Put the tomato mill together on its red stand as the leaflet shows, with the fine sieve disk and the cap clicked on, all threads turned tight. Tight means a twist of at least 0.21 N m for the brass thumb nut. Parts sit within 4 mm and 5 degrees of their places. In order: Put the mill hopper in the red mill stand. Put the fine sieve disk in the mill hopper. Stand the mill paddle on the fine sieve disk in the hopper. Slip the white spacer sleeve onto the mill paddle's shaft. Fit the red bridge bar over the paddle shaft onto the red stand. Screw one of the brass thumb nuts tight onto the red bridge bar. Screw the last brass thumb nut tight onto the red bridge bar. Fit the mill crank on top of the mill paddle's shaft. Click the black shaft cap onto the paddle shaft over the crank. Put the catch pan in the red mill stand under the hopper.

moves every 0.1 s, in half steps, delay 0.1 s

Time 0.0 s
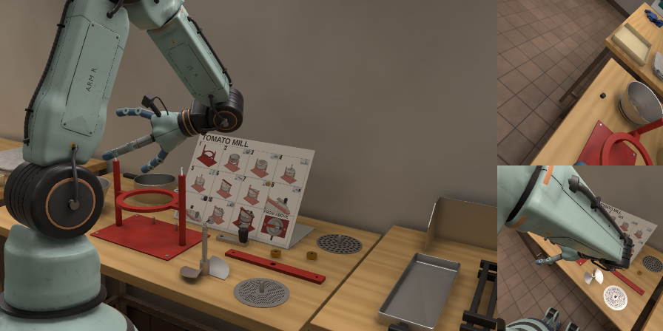C516 R426567525410538522522497597142t500418647i571541647m429541647e436480471

hold
B502501498
B506505494
B512511489
B518517483
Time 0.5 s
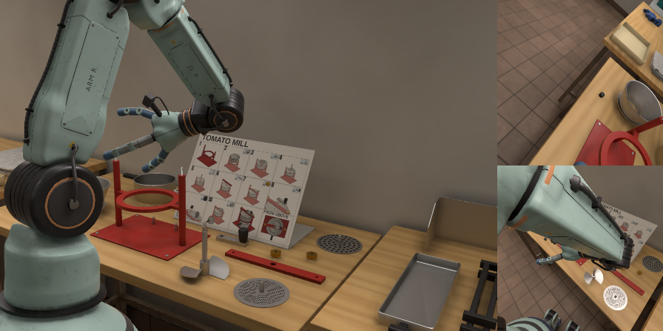C516 R426566526410538523523497597142t500418647i571541647m429541647e435480472

B525522478
B530525473
B534529469
B537531467
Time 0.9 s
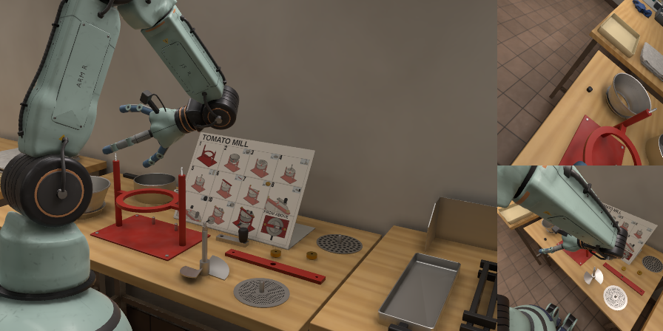C516 R424566538412538529530497595142t500418647i571541647m429541647e430480482

B540533464
B541535462
B541535462
B541535463
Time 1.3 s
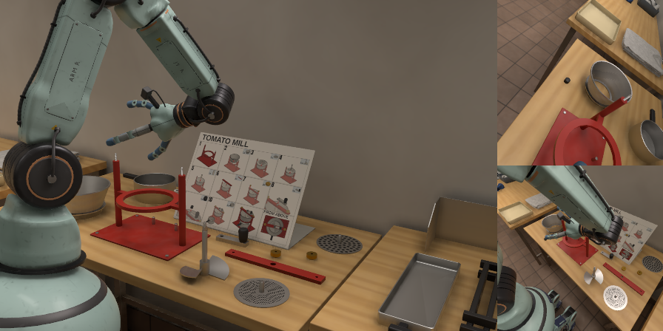C516 R423567557416538539541497591142t500418647i571541647m429541647e423480500

B540533464
B538531466
B534528469
B529525473
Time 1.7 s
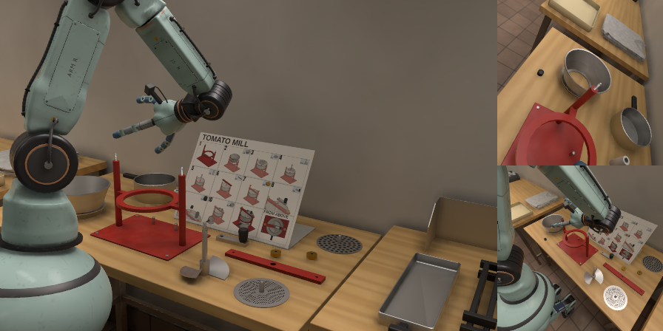C516 R423567576421538547550497587142t500418647i571541647m429541647e417480519

B524521477
B519517482
B513512488
B506506494
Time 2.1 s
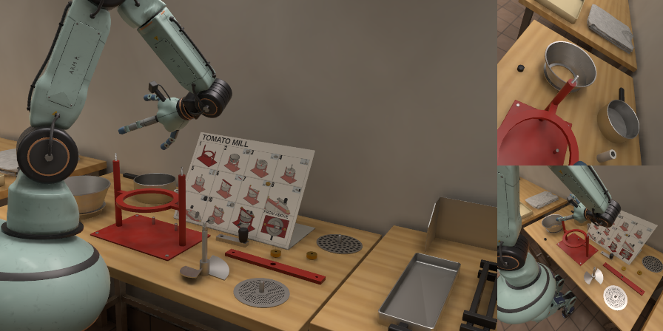C516 R425567586424538552555497583142t500418647i571541647m429541647e415480531

hold
hold
hold
hold
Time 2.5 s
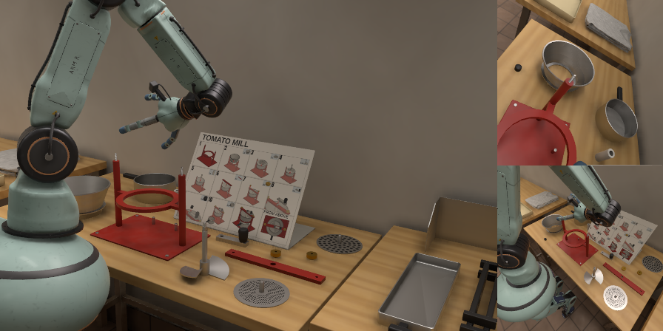C516 R425566586424538553556497583142t500418647i571541647m429541647e415480533

hold
hold
hold
E509504
E533515
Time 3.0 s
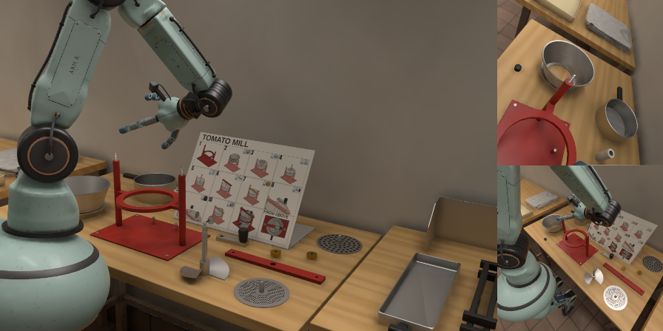C516 R425567587424538553556497583142t500418647i571541647m429541647e415480533

E564529
E589540
E596543
E581536
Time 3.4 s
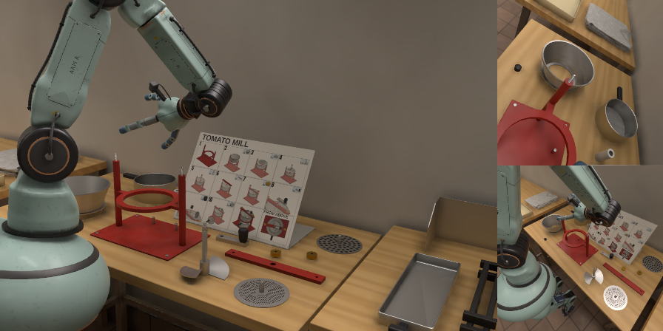C516 R425567587424538553556497583142t500418647i571541647m429541647e415480533

hold
hold
hold
hold
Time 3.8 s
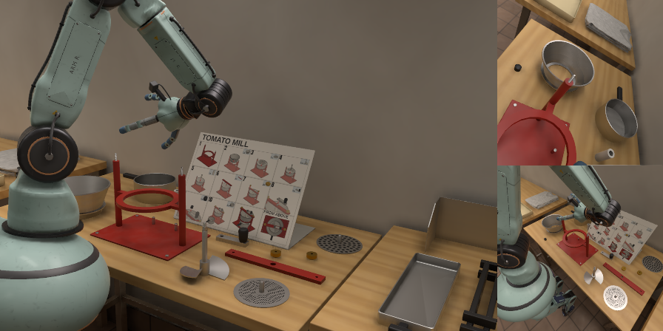C516 R425567587424538553556497583142t500418647i571541647m429541647e415480533

hold
hold
hold
R495504508503498489500t500508500i493496500m507496500
R490510515504494476500t500512500i490494500m510494500
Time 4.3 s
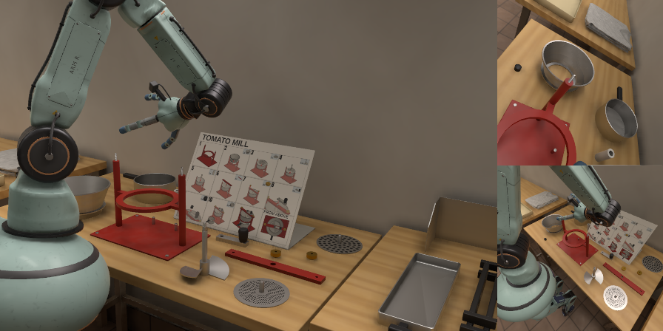C516 R425567587424538553556496583142t500418647i571541647m429541647e415480533

R486514520506492466500t500511500i490495500m510495500
R484516524506490459500t500508499i491495499m509495499
R481518527506486455500t500506500i491495500m509495500
R479520531505482453500t500505500i491494500m509494500
